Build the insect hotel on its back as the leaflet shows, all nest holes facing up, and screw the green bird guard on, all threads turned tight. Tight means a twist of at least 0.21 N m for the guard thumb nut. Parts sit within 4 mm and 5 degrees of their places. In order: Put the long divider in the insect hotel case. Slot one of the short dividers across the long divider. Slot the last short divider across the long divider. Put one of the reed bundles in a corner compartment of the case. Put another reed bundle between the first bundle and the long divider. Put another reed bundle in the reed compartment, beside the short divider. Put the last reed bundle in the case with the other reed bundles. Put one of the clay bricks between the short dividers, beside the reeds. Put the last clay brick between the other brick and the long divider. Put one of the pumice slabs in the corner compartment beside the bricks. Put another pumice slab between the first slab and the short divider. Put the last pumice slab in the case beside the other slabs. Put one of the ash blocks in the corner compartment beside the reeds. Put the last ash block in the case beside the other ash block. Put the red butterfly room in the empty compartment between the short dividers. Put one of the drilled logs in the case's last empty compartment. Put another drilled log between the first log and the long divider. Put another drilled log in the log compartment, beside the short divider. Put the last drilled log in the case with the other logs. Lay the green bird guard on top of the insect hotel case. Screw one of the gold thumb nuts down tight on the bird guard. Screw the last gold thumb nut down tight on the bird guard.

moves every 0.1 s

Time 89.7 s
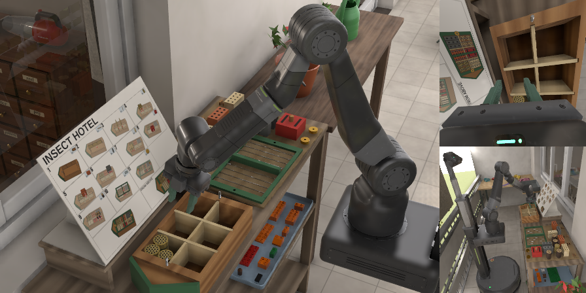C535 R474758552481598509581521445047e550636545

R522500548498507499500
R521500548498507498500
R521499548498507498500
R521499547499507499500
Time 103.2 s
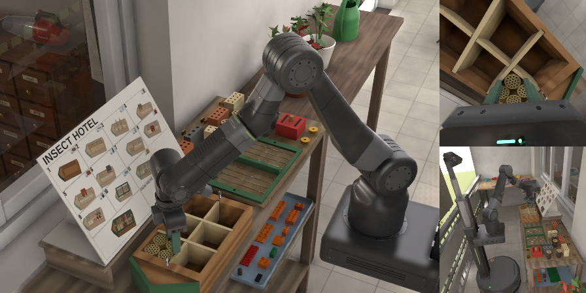C535 R470769526500600500531500405047e537647533

R501486501
R502473504500499500507
R508473519500497501500
R515480535500494500500
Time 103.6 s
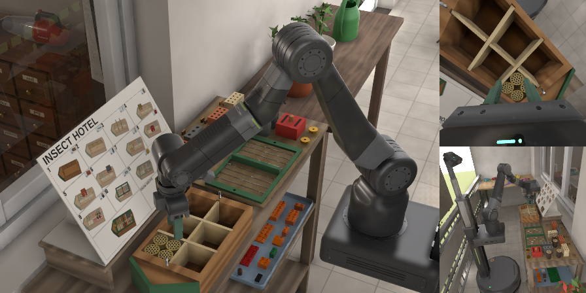C535 R472760531500600500535500406047e542643536

R519489545500492500500
R521496548500491500500
R521499550500491500500
R521499550500491500500
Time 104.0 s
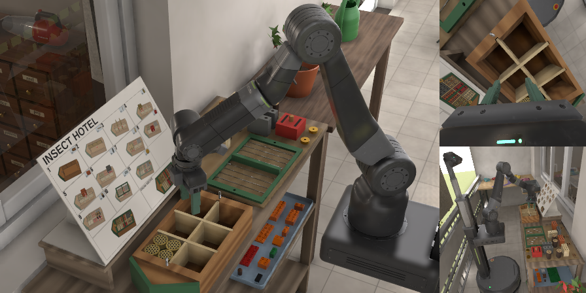C535 R480759550500600500546500411054e548637546

R521499550501491500500
R522499550501491500500
R521499550500491500500
R521500550500491500500
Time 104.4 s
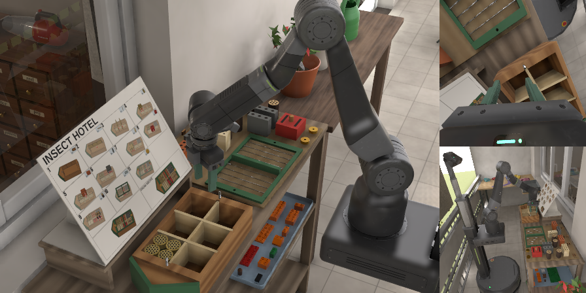C535 R489758572500600499558499418054e552634556

R519500551501490500500
R515499552501490500500
R507499552501490500500
R499500552501490500500
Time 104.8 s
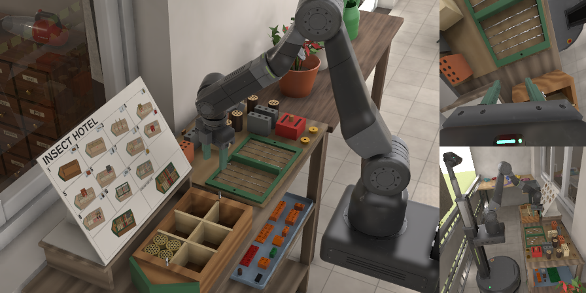C535 R495758597500600500571500430054e553634566

R488500551501490500500
R479499549501490500500
R472500545500490500500
R467500541500490500500
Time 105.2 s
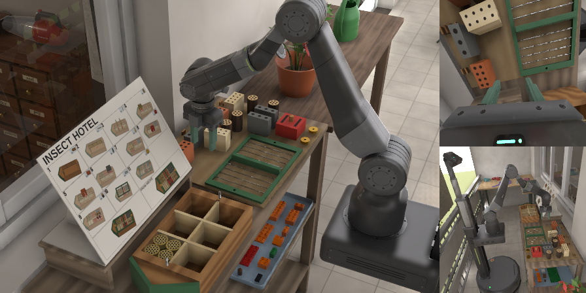C535 R485759619500600499581499441054e545640577

R465500539501491500500
R467502536501491500500
R476511527501494501500
R487518515500497501500
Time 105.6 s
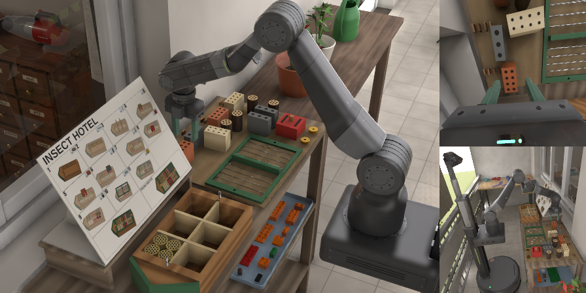C535 R472762633500600500587500451054e535651586

R495512506
R499503501
hold
hold
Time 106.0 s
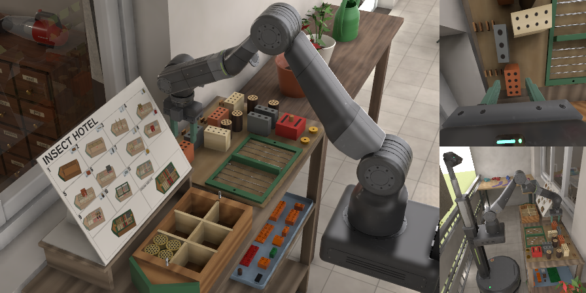C535 R471764633500600500587500451054e533653588

hold
hold
hold
R500500498
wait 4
R501499500
hold
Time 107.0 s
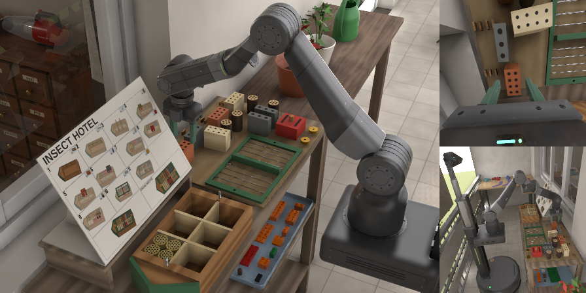C535 R471764633500600500587500451054e533653587

hold
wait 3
R501508500
R502517500
R501518500
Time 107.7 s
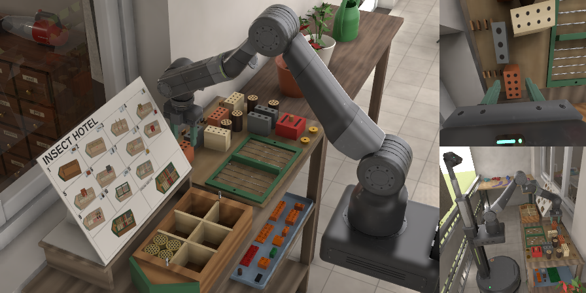C535 R471767633500600499587500451054e531655588

R501514500
R501508500
R501502500
hold
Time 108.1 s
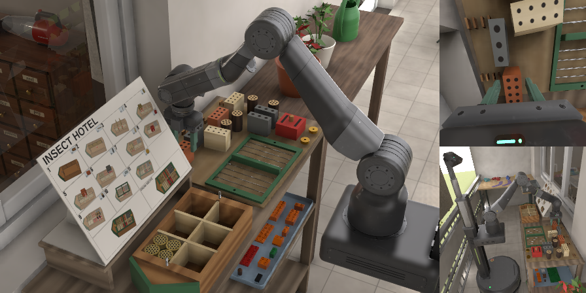C535 R471773633500600500587500451054e530657589

R501499499501500500460
R501499499501500500460
R501499499500500500460
R501499500
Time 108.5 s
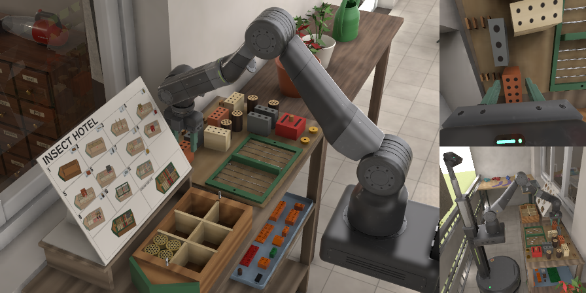C535 R471772633500600500587500451048e530657589

hold
R501499500500500500463
hold
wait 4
R501486499
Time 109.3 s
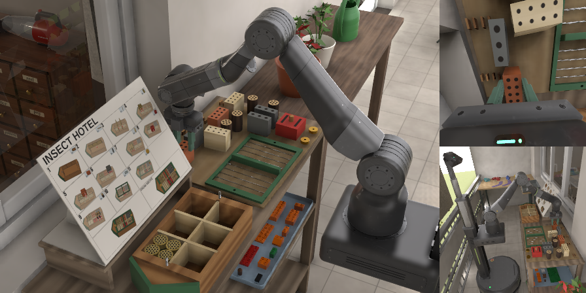C535 R471772633500600500587500451037e530657589

R501470499
R500456499
R502449499
R510449496500499501500
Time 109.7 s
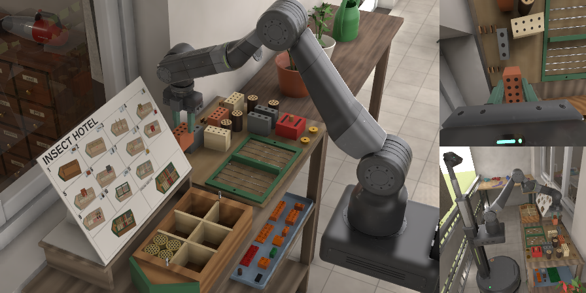C535 R472753633500600500587500451037e536650586

R522457492
R535475487501500502500
R544491482502500503500
R546498475501499503500
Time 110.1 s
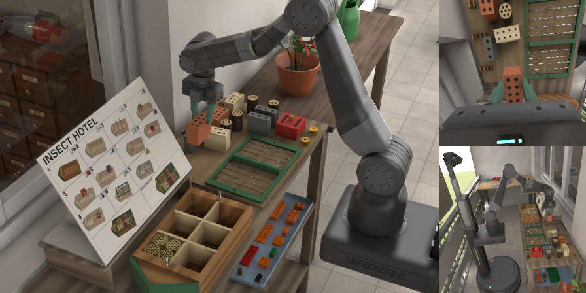C535 R488744626496600502588505452037e551637579

R540498468501499503500
R524499458502499503500
R508499450502499503500
R494498448501500503500
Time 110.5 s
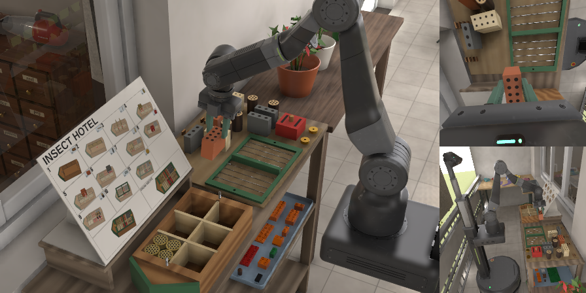C535 R496744607491599505588510453037e564630569

R485498449501500503500
R482499449501499503500
R482499449501499504500
R482498449501499504500
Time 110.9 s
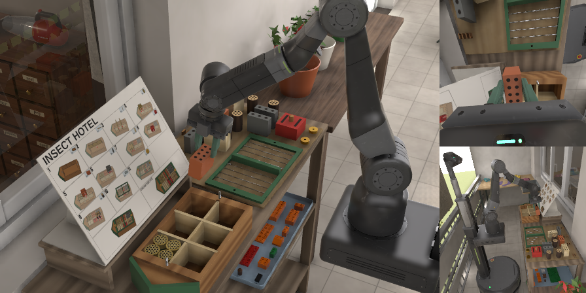C535 R488744585486599508588516454037e565629560

R482498449501499503500
R482498449501500503500
R482498449501500503500
R482499449501499503500
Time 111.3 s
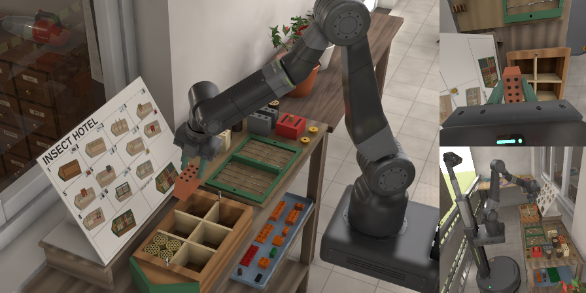C535 R480744565483598510587520455037e563629551

R483500451501499503500
R487506462500499503500
R492512475
R496517488500500501500
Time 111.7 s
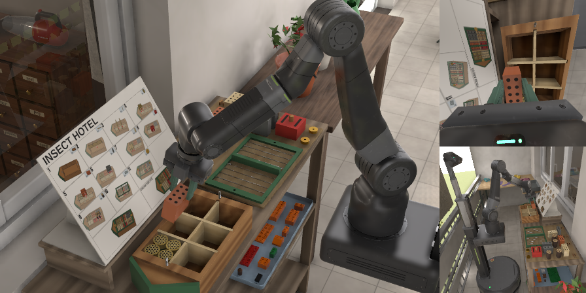C535 R474748547479597511587523456037e558632544

R499518497
R501511501
hold
hold
hold
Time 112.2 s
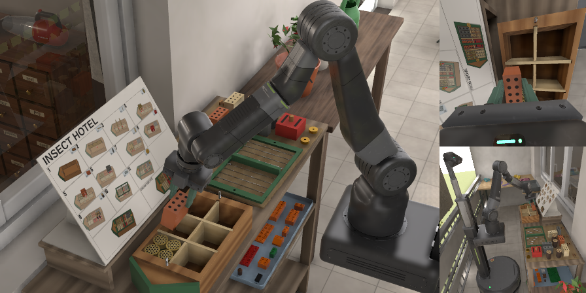C535 R474752547479597511587523456037e554634543

hold
hold
R502498502
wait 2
R501499500
hold
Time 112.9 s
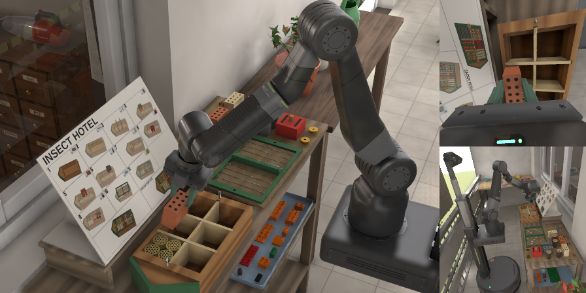C535 R474752547479597511587523456037e555634543

hold
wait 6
R502500500500500501505
R502503500
R502505500
